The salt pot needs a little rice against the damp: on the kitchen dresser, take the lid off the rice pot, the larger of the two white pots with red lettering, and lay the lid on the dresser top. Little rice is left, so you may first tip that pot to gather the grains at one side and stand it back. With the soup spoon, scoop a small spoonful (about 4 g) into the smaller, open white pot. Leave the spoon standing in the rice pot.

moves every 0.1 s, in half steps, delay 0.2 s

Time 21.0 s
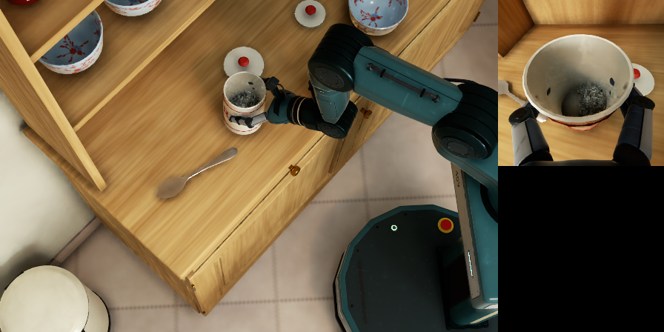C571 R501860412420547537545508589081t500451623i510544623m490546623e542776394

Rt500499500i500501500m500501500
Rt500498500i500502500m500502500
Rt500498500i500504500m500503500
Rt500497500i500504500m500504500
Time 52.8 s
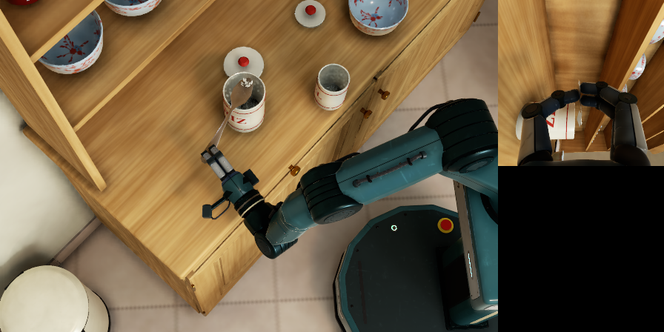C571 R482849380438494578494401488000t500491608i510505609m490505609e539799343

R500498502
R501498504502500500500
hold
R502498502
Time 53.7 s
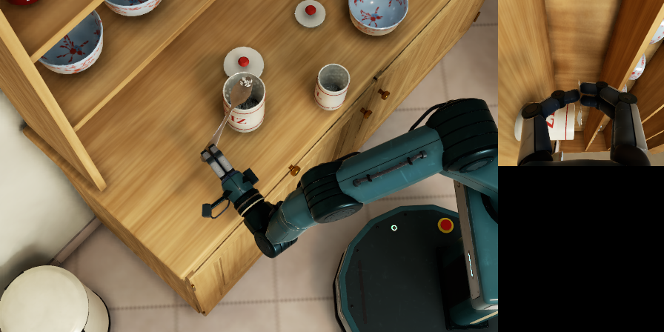C571 R482849380438494578494401487000t500491608i510505609m490505610e539800343

R556482510494502503500
R565488512
R573492513498500502500
R577494513
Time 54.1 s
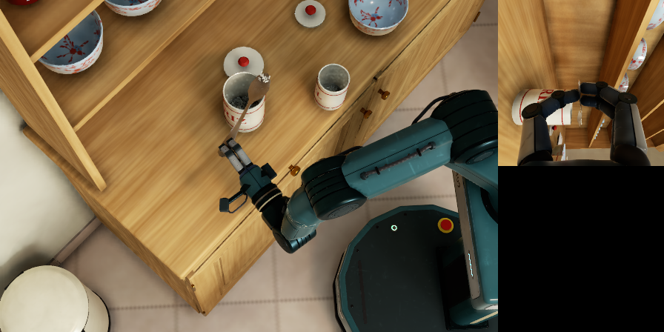C571 R492845382439497579495400492000t500491608i510505609m490505609e539791342

R579496512498502502500
R579498512
R577498513498502502500e524502482
R571496511e528502484
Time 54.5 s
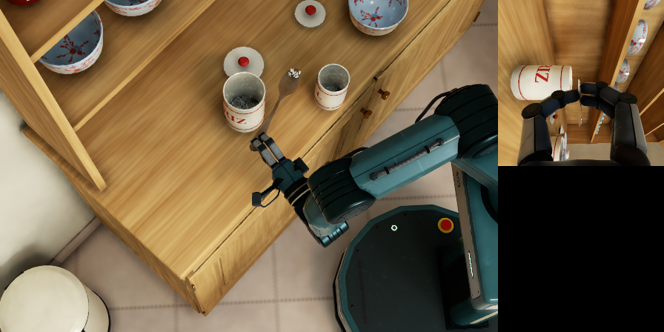C571 R508844385439497579496400494000t500491608i510505609m490505609e542788340

R566496510498502502500
R556498510496502503500
R546498509494502503500
R527498506
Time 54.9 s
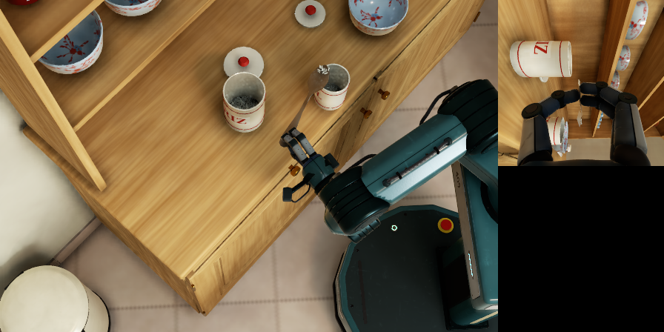C571 R523844387439498579498400496000t500491608i510505609m490505609e547789336

hold
hold
hold
R507496505489500506500
R510492513477500512500
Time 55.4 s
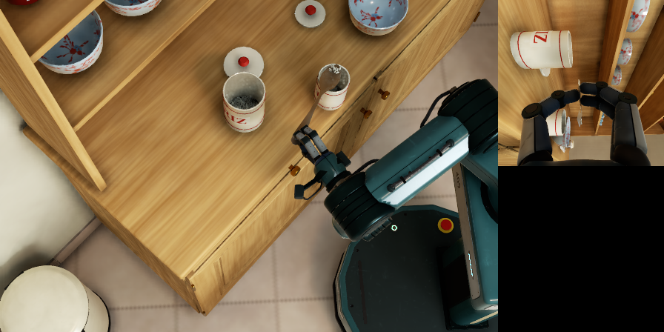C571 R527844388439499580499400498000t500491608i510505609m490505609e549789334

R513482518468500517500
R514472524463500520500
R517460530459500520500
R517450534457500523500
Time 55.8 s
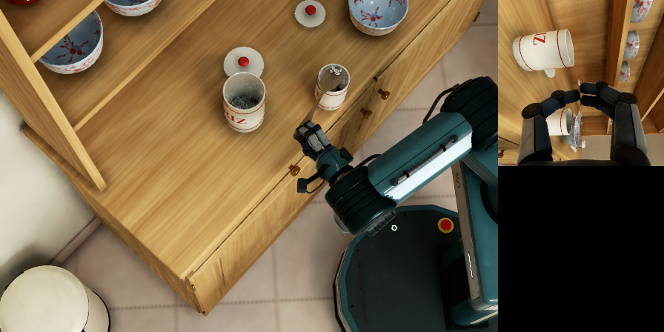C571 R529842390439506579506401513000t500491608i510505609m490505609e549784335

R520446535455500525500
R519448533457500523500
R514468522472500514500e526442549
Re517478522
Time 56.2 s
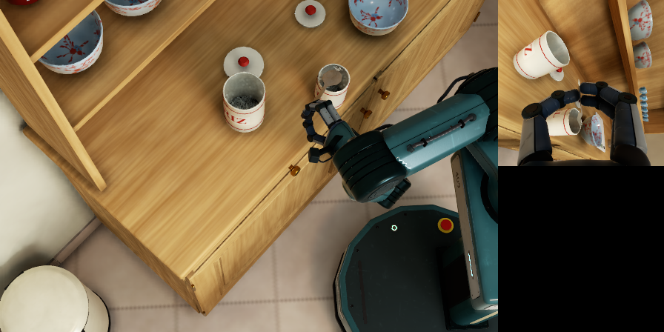C571 R532832397437522574522413544000t500491608i510505609m490505609e551766345

hold
R500498498
hold
hold
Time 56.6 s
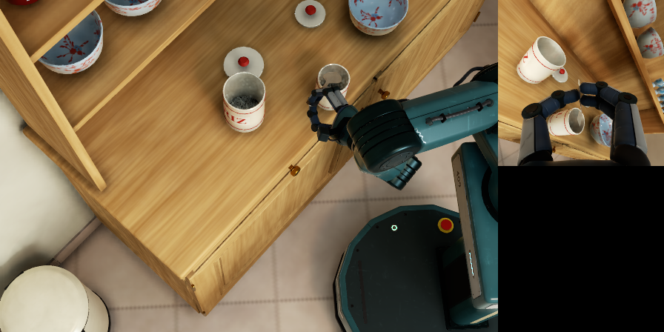C571 R534829400435527571527421555000t500491608i510505609m490505609e554759352

R497458496498500502500
R487418494494500503500e561396529
R461418494489502506500e579390551
R437438496487500508500e560424549
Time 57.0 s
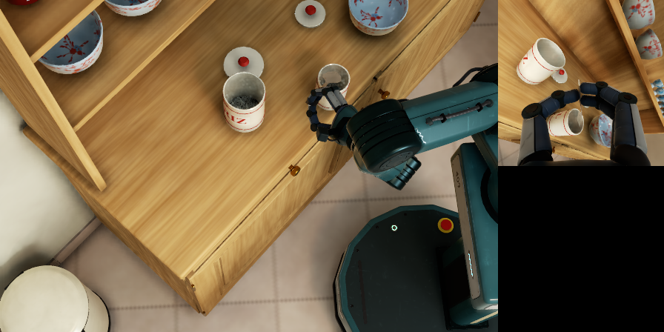C571 R533825399435527571528421555000t500491608i510505609m490505609e555755352

R412460495487498508500
R402474495487500506500
R398482493487500506500i500486489m500489492
R398484493485498508500
